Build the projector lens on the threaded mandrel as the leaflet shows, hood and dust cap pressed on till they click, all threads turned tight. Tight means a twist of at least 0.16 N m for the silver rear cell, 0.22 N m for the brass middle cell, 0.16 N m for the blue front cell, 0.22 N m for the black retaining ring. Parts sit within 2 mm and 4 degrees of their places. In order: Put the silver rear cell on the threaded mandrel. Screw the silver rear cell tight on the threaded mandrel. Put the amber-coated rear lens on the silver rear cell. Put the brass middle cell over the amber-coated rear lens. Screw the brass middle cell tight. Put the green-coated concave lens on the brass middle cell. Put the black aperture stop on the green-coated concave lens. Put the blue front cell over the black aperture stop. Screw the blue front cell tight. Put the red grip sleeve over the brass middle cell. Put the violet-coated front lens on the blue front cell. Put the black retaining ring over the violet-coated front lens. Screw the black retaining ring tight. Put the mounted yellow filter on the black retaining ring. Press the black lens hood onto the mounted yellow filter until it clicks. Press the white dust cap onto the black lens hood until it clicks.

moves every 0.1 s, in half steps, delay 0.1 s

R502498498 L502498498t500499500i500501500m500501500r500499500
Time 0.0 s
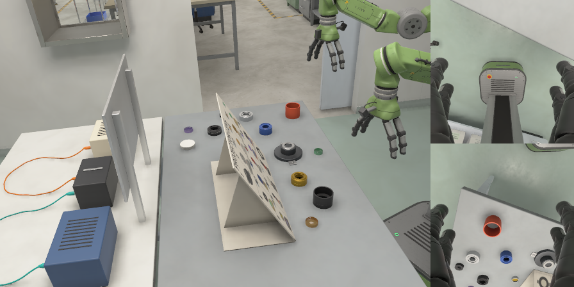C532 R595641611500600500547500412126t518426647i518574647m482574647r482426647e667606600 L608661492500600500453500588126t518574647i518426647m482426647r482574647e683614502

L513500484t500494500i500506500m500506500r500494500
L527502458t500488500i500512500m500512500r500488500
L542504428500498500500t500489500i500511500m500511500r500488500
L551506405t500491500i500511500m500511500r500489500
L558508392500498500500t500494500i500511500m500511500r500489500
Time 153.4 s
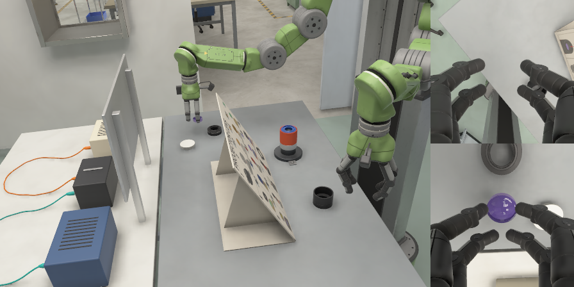C532 R465674578496600500509500400031t518476647i518524646m482512643r482488643e541621590 L574644420500600501412500547042t518529647i518471647m482471646r482529647e619600480

R606452432500484500500
R606460432500484500500
R606464432500484500500
R610468432498484500500
R612472433498484502500
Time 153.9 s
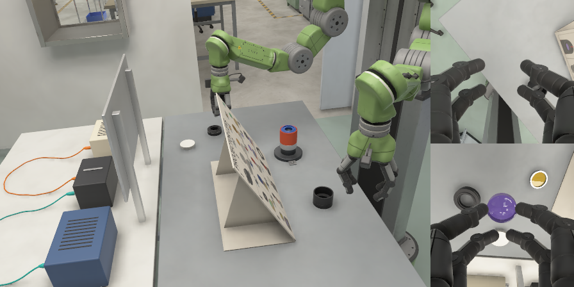C532 R493662560493600499523501403031t518476647i518524646m482512643r482488643e563626587 L574645420500600501412500547042t518529647i518471647m482471646r482529647e619600480

R612478433498484502500
R614484433500484500500
R616488435500484500500
R617494438498484502500
R613498439498484502500
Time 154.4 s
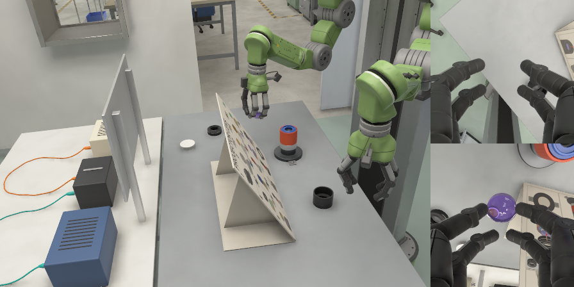C532 R523657542490599497537501407031t518476647i518524646m482512643r482488643e580627590 L574645420500600501412500547042t518529647i518471647m482471646r482529647e619600480

R599504451498486500500
R579508464498490498500
R554514476498492498500
R535514485498494500500
R517510495
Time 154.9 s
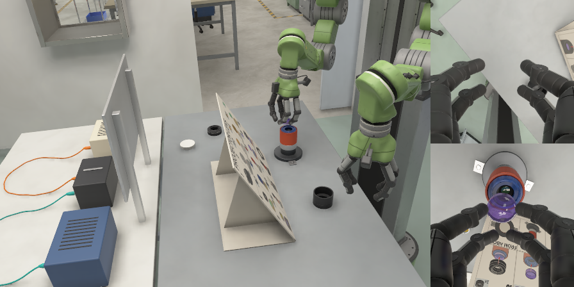C532 R544659532489599495546501411031t518476647i518524646m482512643r482488643e587629594 L574645420500600501412500547042t518529647i518471647m482471646r482529647e619600480

hold
hold
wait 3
R501500504
hold
hold
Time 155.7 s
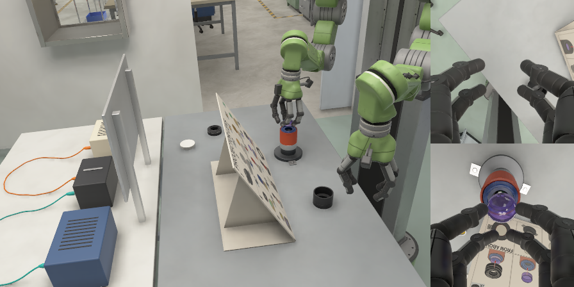C532 R545660531489599495546500411031t518476647i518524646m482512643r482488643e587630595 L574645420500600501412500547042t518529647i518471647m482471646r482529647e619600480

hold
R500508502
R498516502
R498516502
R500512502e502500502
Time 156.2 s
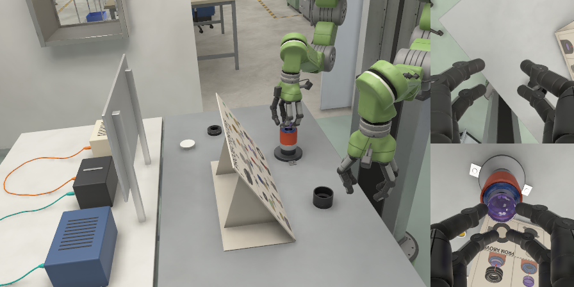C532 R544662531489599495546500411031t518476647i518524646m482512643r482488643e587631595 L574645420500600501412500547042t518529647i518471647m482471646r482529647e619600480

R500510502e504498503
R502508502e502500502
R505506505
R505504505t500507498i500490498
R503504505t500502499i500496499
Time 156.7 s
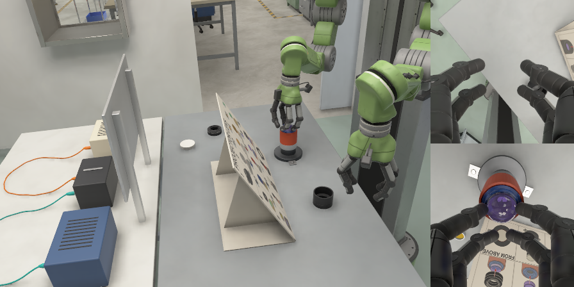C532 R545664532489599495546500411031t518476647i518524646m482512643r482488643e588631596 L574645420500600501412500547042t518529647i518471647m482471646r482529647e619600480

R502504502t500499500i500501500m500501500r500499500
R502504502t500499500m500502500r500498500
Rt500498500i500502500m500503500r500497500
Rt500498500i500502500m500503500r500497500
Rt500494500i500506500m500508501r500492501
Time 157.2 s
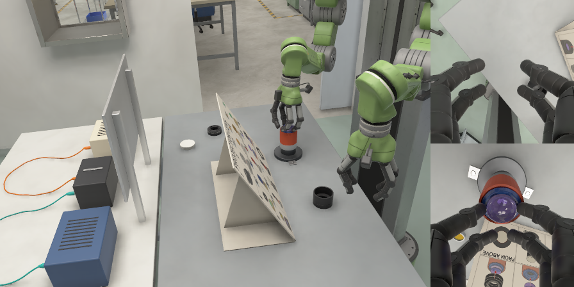C532 R545665532489599495546500411036t518474647i518526646m482514643r482486643e588632597 L574645420500600501412500547042t518529647i518471647m482471646r482529647e619600480

Rt500491500i500510501m500515503r500486503
Rt500493500i500511501m500514503r500486503
Rt500498500i500512501m500511502r500490502
Rt500501500i500512501m500506501r500494501
Ri500501500
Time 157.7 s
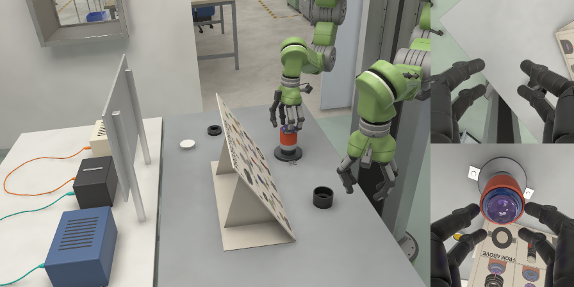C532 R545665532489599495546500411055t518466647i518537647m482530646r482470646e588632597 L574645420500600501412500547042t518529647i518471647m482471646r482529647e619600480

R502492502t500501500i500495500
R502484502i500494500m500501500
R502474502
R493466503500496500500t500497500i500501500m500504500r500496500
R458458508502480498500t500496500i500504500m500505500r500494500
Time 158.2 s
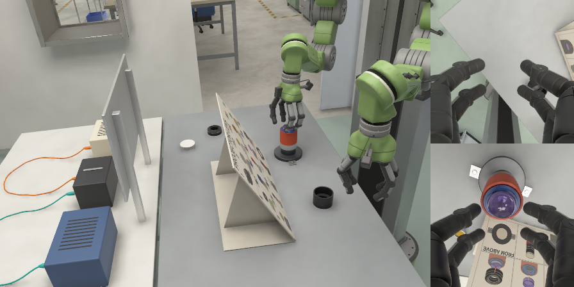C532 R545661532489599495547500412050t518467647i518534647m482532646r482468646e588630597 L574645420500600501412500547042t518529647i518471647m482471646r482529647e619600480

R419458514506460499500t500496500
R396478528506450499500m500503500
R392504542506448499500i500501500
R394522556506448499500
R403532566506450499500
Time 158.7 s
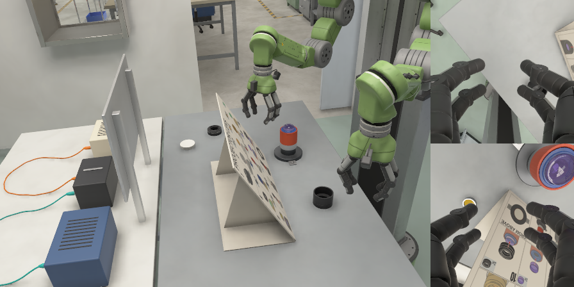C532 R522657538493600496577502436058t518463647i518537647m482537646r482463646e581623589 L574645420500600501412500547042t518529647i518471647m482471646r482529647e619600480

R411538575506450501500
R417540580506448501500
R422542585504448499500
R425542587504448499500
R429544590504448501500
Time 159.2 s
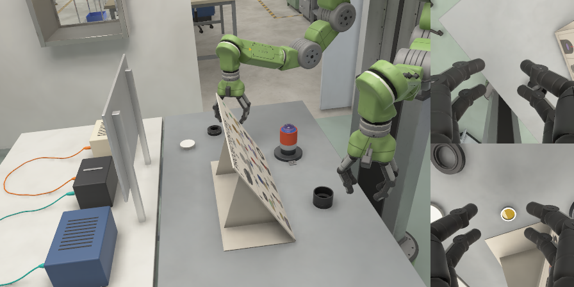C532 R499667558498600498598502478058t518463647i518537647m482537646r482463646e571623589 L574645420500600501412500547042t518529647i518471647m482471646r482529647e619600480

R431542588504450501500
R445534578504458501500
R457526564502466500500
R473520544502476500500
R483514528502484500500
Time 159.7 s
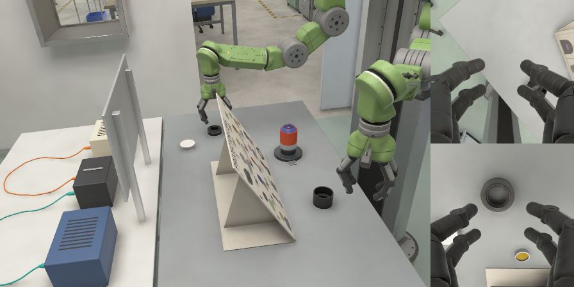C532 R484676578500600499599500516058t518463647i518537647m482537646r482463646e560622591 L574645420500600501412500547042t518529647i518471647m482471646r482529647e619600480

R494508515
hold
hold
hold
hold
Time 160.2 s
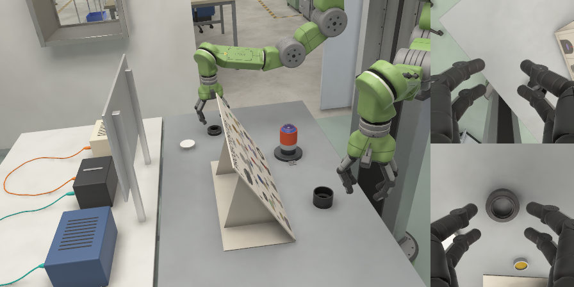C532 R482678581500600500598500521058t518463647i518537647m482537646r482463646e558622592 L574645420500600501412500547042t518529647i518471647m482471646r482529647e619600480

hold
R502498498
hold
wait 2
R501522504
R501546506
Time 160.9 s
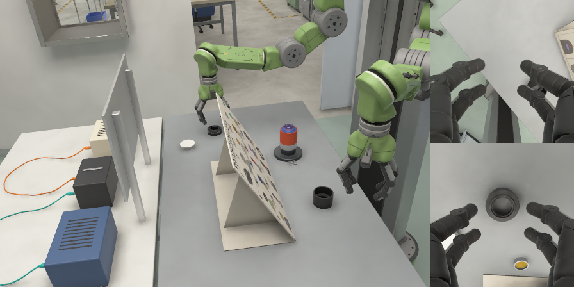C532 R482678580500600500598500521058t518463647i518537647m482537646r482463646e559622592 L574645420500600501412500547042t518529647i518471647m482471646r482529647e619600480

R501552504500498502500
R502542502t500503500i500497500m500497500r500502500
R502528502500500502500t500505500i500495500m500495500r500505500
R502516502t500505500i500495500
R502508500t500505500i500495500m500495500r500505500
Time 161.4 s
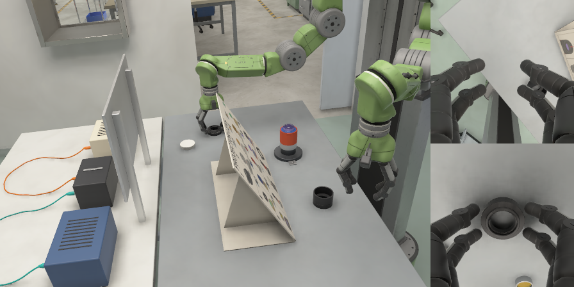C532 R482689581500600500598500522052t518466647i518534647m482534646r482465646e559625592 L574645420500600501412500547042t518529647i518471647m482471646r482529647e619600480

Rt500505500i500495500m500495500r500505500
R502500500t500505500i500495500m500495500
Rt500505500i500495500m500495500r500504500
Rt500500499i500499500m500501500r500504500
Rt500503499i500496499m500496499r500503500
Rt500508498i500489497m500489497r500509498
Rt500512497i500482495m500482495r500515496
Rt500513497i500482495r500516496
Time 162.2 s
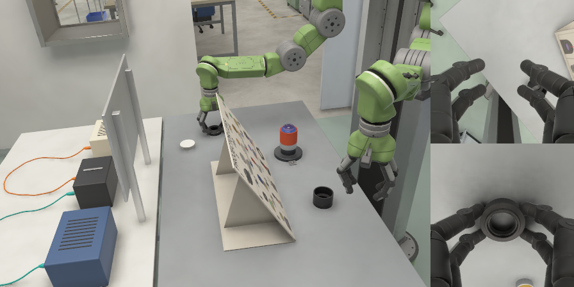C532 R482690581500600500598500522041t518472646i518529647m482529646r482471646e559625592 L574645420500600501412500547042t518529647i518471647m482471646r482529647e619600480

Rr500516496
R502496502
R502486502
R502474500
R505452493
R511432483500498498500
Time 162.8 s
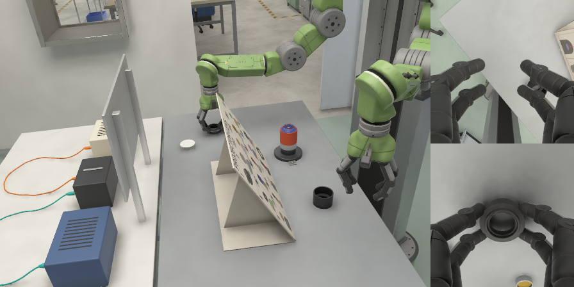C532 R482688581499600500598501522039t519473646i518528646m482528646r482472646e559625592 L574645420500600501412500547042t518529647i518471647m482471646r482529647e619600480

R524414463
R540406441500496498500
R552410427501496496500
R563422419501496496500
R574436415501496496500
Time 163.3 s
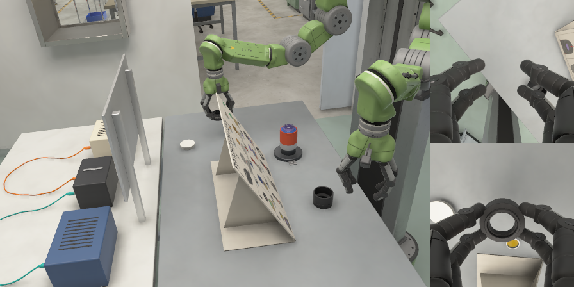C532 R490667570500600500597500524039t519473646i518528646m482528646r482472646e563619590 L574645420500600501412500547042t518529647i518471647m482471646r482529647e619600480

R582448414500496498500
R588460417500496498500
R596470418498496498500
R603482423498496498500
R608490430498496498500
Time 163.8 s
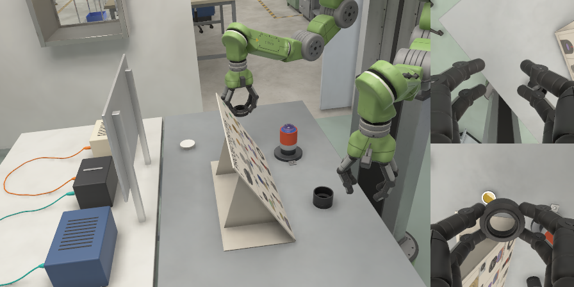C532 R511654548500600501596500527039t519473646i518528646m482528646r482472646e573615587 L574645420500600501412500547042t518529647i518471647m482471646r482529647e619600480

R615500441498496498500
R615508453498496498500
R604512472498496500500
R585514487
R559514499
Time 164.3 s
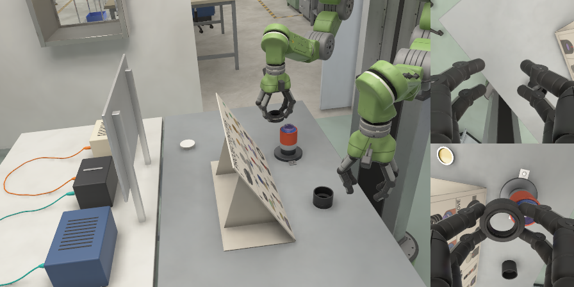C532 R539654533499600500595501530039t519473646i518528646m482528646r482472646e584618591 L574645420500600501412500547042t518529647i518471647m482471646r482529647e619600480

R538512506
R519508505500498498500
hold
R502500502
hold
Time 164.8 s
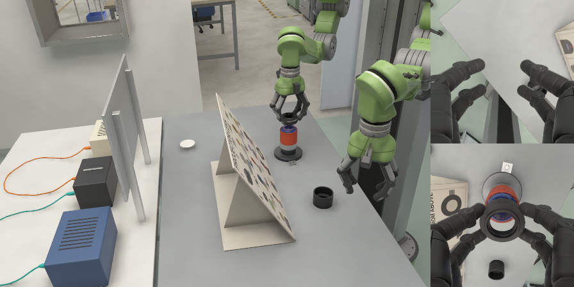C532 R549657533500600500595500531039t519473646i518528646m482528646r482472646e587620595 L574645420500600501412500547042t518529647i518471647m482471646r482529647e619600480

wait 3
Re508462511
Re508462511
Re508462511
Re508462511
R501498504
R499502504
R499510504498500502500
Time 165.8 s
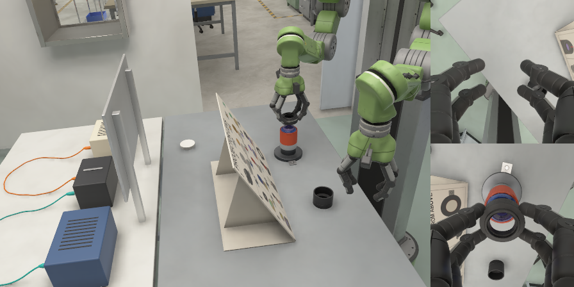C532 R549657534500600500595500531039t519473646i518528646m482528646r482472646e587620595 L574645420500600501412500547042t518529647i518471647m482471646r482529647e619600480

R500514502
R500514502e501506504
R500516502e501500504
R502526502e503502507
R502526502e503504505
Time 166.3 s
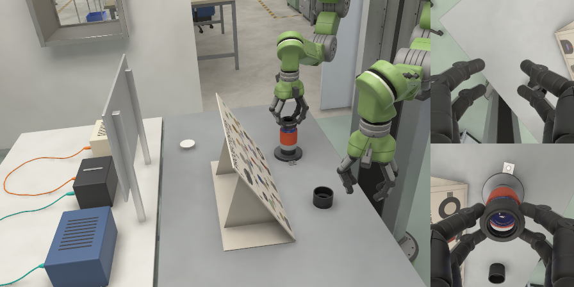C532 R548661534499600500595501531039t519473646i518528646m482528646r482472646e588622596 L574645420500600501412500547042t518529647i518471647m482471646r482529647e619600480

R502514502i501484495m501484496r501516495
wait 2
R500502502
hold
Ri501483496m501484497r501515496
R501502504500522500500
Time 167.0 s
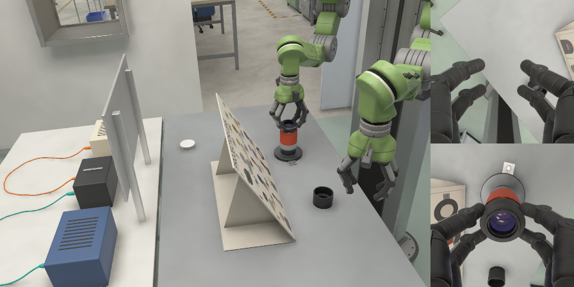C532 R548664534499600500595501531039t519473646i518528646m482528646r482473646e588622597 L574645420500600501412500547042t518529647i518471647m482471646r482529647e619600480

R501502504500562500500i501483496m501484496r501515496
R500502502498592500500
R500502502498602498500e499512496
R499502504500602498500e498504498
R502502502500602500500e498502498
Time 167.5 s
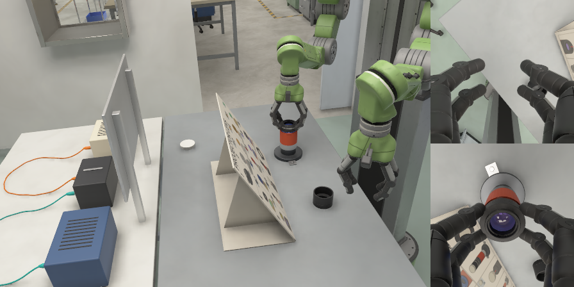C532 R548664534500600499594500466039t519473646i518528646m482528646r482472646e588624596 L574644420500600501412500547042t518529647i518471647m482471646r482529647e619600480

R502502502500602500500e500502500
R500502502498602500500i501483496m501484496r501515496e500502500
R500502502498604500500i501483496m501484496r501515496e500502500
R500502502500604500500i501483496m501484496r501515496e500502500
R500502502500602498500i501483496m501483496r501515496e500502498
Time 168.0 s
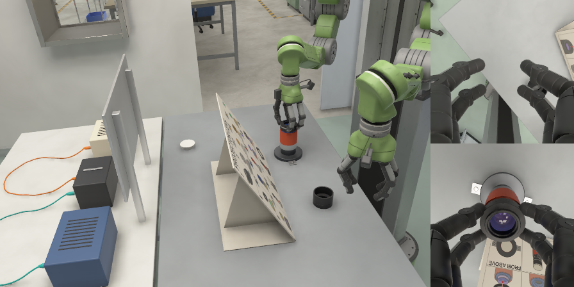C532 R548664534499600499529500404039t519473646i518528646m482528646r482473646e588625596 L574644420500600501412500547042t518529647i518471647m482471646r482529647e619600480

R500502502498602498500i501483496m501484496r501515496e500502500
R500502502498602500500i501483496m501484496r501515496e502502502
R500502502500602500500i501483496m501484496r501515496e500502502
R500502502500602500500i501483496m501484496r501515496e500502500
R500502502500604500500i501483496m501484496r501515496
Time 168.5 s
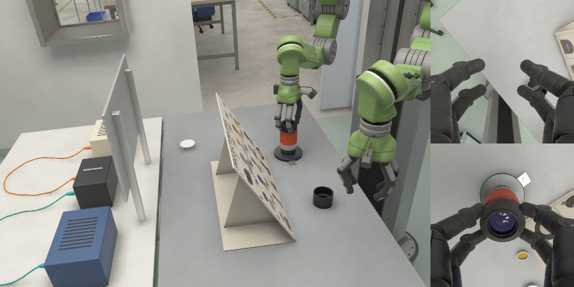C532 R548664534500600500441500419039t519473646i518528647m482528646r482472646e588624596 L574644420500600501412500547042t518529647i518471647m482471646r482529647e619600480

R499502504500604500500t500506498i501491498m501492498r501508498
R499502504498604500500t500501500i500499500m500499500r500501500
R499502504498580500500t500499500i500501500m500501500r500499500
R499502504500540500500t500499500i500502500m500502500r500499500
Rt500498500i500502500m500502500r500499500
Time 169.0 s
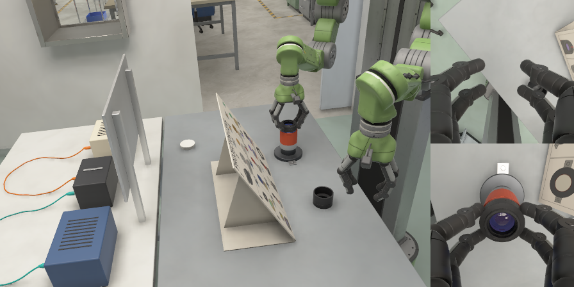C532 R548664534500600499401500488042t519471647i518529647m482530646r482470646e587628595 L574645420500600501412500547042t518529647i518471647m482471646r482529647e619600480

Rt500498500i500503500m500503500r500498500
Rt500493500i500507500m500506500r500493500
Rt499493500i500506500m500505500
Rt499495500i500504500r500496500
R502498500500468502500t500499500i500501500
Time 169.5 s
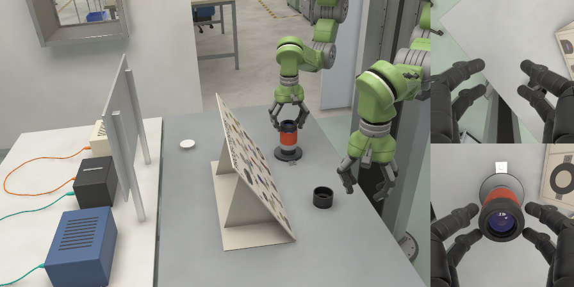C532 R548664534500600499401500489056t519464647i518536647m482535646r482464646e587628595 L574645420500600501412500547042t518529647i518471647m482471646r482529647e619600480

R502496500500424502500
R502496500502396500500t500501500
R502496502502388500500
R502498502500388500500
R500500502500388500500
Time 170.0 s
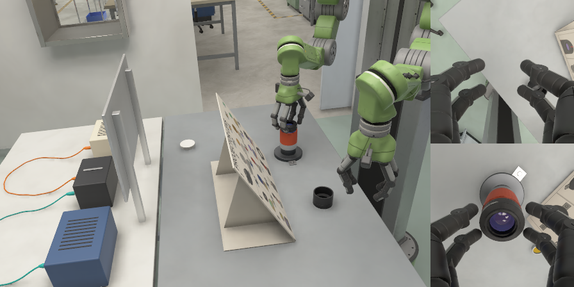C532 R548664534499600500437500423057t518464647i518536647m482536646r482464646e587625596 L574645420500600501412500547042t518529647i518471647m482471646r482529647e619600480

R500500502500388500500
R500498502500388500500
R502498502500388500500
R502500502500390500500
R502500502500390500500
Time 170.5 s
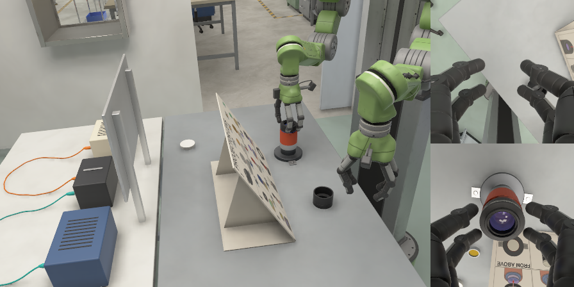C532 R548664534500600500534500406057t518464647i518536647m482536646r482464646e588621597 L574645420500600501412500547042t518529647i518471647m482471646r482529647e619600480

R502500502500388502500
R502498502500388502500
R502498502502388500500
R500500502502388500500
R500500502500388500500
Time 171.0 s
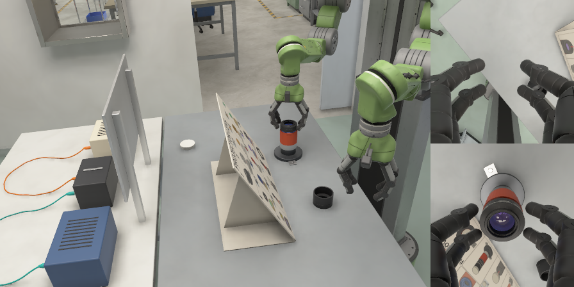C532 R548664534500600500598500481057t518464647i518536647m482536646r482464646e589616598 L574645420500600501412500547042t518529647i518471647m482471646r482529647e619600480

R502500502500388500500
R502498502500388500500
R502498502500390500500e500496500
R502500502500390500500
R500498502500388500500e500504500 Le498498498
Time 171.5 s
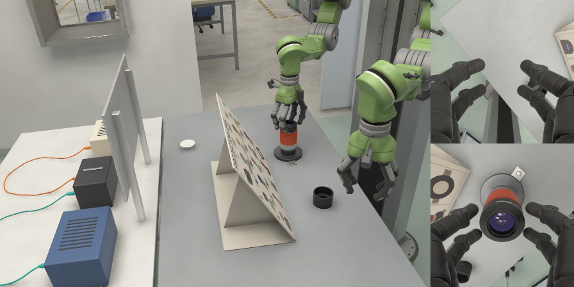C532 R548664534500600500567500574057t518464647i518536647m482536646r482464646e589612598 L574645420500600501412500547042t518529647i518471647m482471646r482529647e619600480

R500498502500388500500
R502500502500388500500
R502500502500388500500
R502498502500388500500
R502498502500388500500t500501500i500499500m500499500r500501501
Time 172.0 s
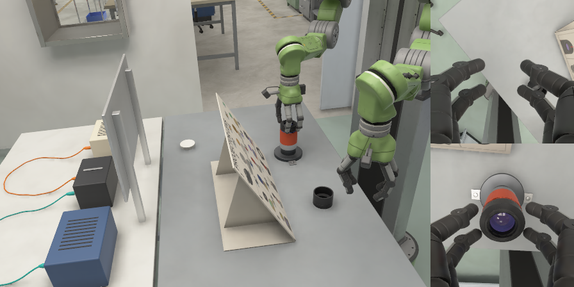C532 R548664534500600501470499596057t518464647i518536647m482536646r482464646e589610598 L574645420500600501412500547042t518529647i518471647m482471646r482529647e619600480

R502500502498388500500t500505500i500495500m500495500r500505501
R500500502500390500500
R500498502500412500500t500505500i500495500m500495500r500505500
R502498502500444500500t500505500i500495500m500495500r500506500
R500500502500472500500t500505500i500495500m500495500r500506500
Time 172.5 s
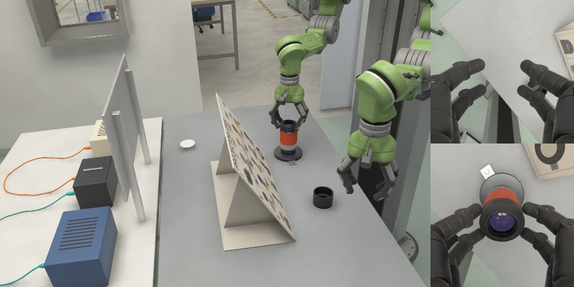C532 R548664534500600500406500535046t518469647i518532647m482531646r482469647e589606599 L574645420500600501412500547042t518529647i518471647m482471646r482529647e619600480

R500500502500490500500t500501500i500495500m500499500r500501500
Rt500503499i500495499m500496499r500505499
Rt500508498i500489497m500489498r500512497
Rt500513496i500484495m500483495r500519494
R502500502500532500500i500484495
R502498502500576502500
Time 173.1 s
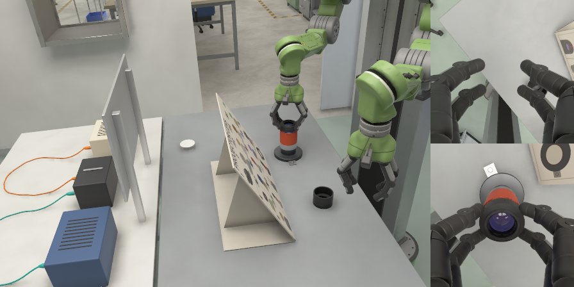C532 R548664534500600500405500530040t519472646i518528646m482528646r482472646e589606599 L574645420500600501412500547042t518529647i518471647m482471646r482529647e619600480

R502498502498602502500
R500498502498610500500
R500498502498612500500m500484496
R500498502500610500500
R502498502500610500500
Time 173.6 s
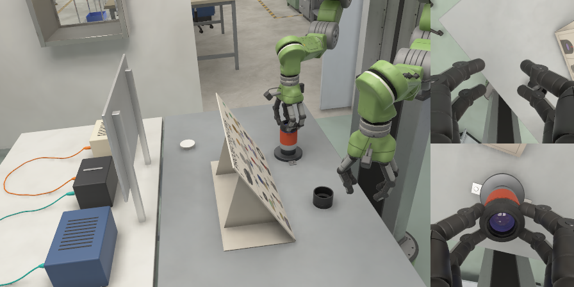C532 R548664534499600500469500595039t519472646i518528646m482528646r482472646e589611599 L574645420500600501412500547042t518529647i518471647m482471646r482529647e619600480

R500498500500610500500
R500498502500610500500
R502498502498610500500
R502498502498610500500
R500498502500610500500
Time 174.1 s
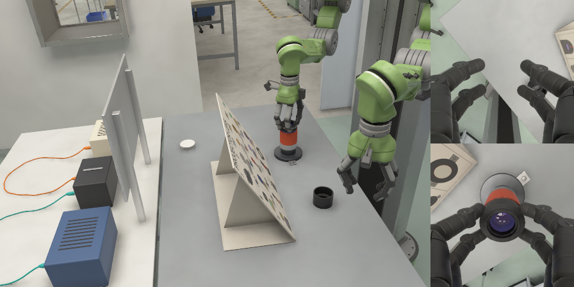C532 R548664534500600500564500577039t519472646i518528646m482528646r482472646e589616598 L574645420500600501412500547042t518529647i518471647m482471646r482529647e619600480

R500498502500610500500
R502498502500610500500
R500498502500610500500
R500498500500610500500
R500498502500610500500
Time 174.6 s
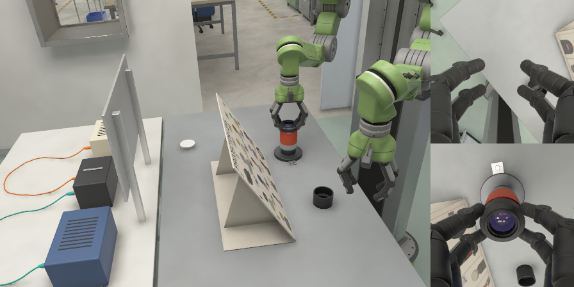C532 R548664534500600500599500486039t519473646i518528646m482528646r482472646e588622597 L574645420500600501412500547042t518529647i518471647m482471646r482529647e619600480

R502498502500610500500e498506498
R500498502500610500500e500500498
R500498502500610500500e498500498
R502496502500610500500e498500498
R500496502500610502500e500498500
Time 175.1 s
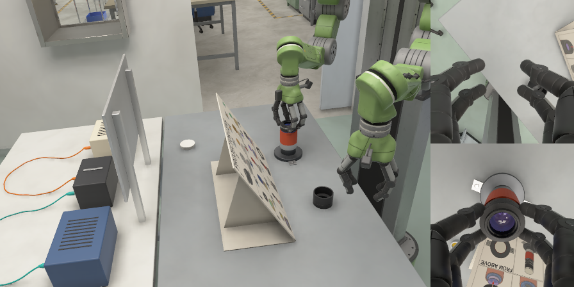C532 R548664534500600500540500409039t519473646i518528646m482528646r482472646e588624596 L574645420500600501412500547042t518529647i518471647m482471646r482529647e619600480

R500498502500610502500e500498500
R500498502500610500500e498500498
R500496502498610500500e498498498
R500496502498612500500t499510498i501486496m501485496r501515496e500498500
R500498502500612500500t500505499i500493499m500493499r500507499
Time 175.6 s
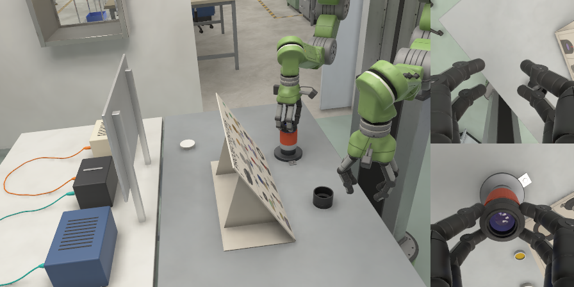C532 R548664534500600500444500417039t519472646i518528646m482528646r482472646e588624596 L574645420500600501412500547042t518529647i518471647m482471646r482529647e619600480

R500498502500610500500t500500499i500501500m500501500r500499500e497508495
R502498502500578500500t500499500
R502498502500534500500t500499500i500502500m500502500r500499500
Rt500498500i500502500m500502500r500499500
Rt500497500i500504500m500504500r500497500
